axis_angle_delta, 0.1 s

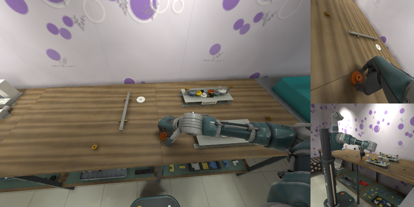R 415 -80 33, 0 0 -100, 78 63 0, 20, tips 15 22 124, 15 71 126, 6 44 74, -10 41 66, -22 40 59. Base. Camera 131 -10 590, 67 -5 -74, -7 -100 0

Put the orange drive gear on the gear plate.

position: 0.0 0.1 -0.9; rotation: 0.25 -0.89 0.38 0.1; gripper: 1.5; thumb: 0.0 0.4 0.0; index: 0.0 -0.5 0.0; middle: 0.0 0.0 -0.1; ring: 0.0 0.0 0.0; little: 0.0 0.0 0.0
base: 0.0 0.0 0.0
